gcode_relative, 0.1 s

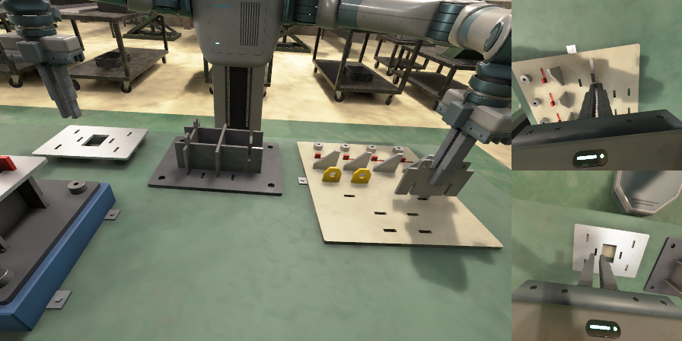R 509 -379 93, 0 0 -100, 1 100 0, 13. L 670 451 62, 0 0 -100, 100 1 0, 6. Camera 1072 51 358, -80 4 -60, 1 100 6

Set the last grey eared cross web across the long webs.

T2 G91 G1 X-4.2 Y-16.3 Z9.2 A0.2 B0.4 C3.9 S0.0
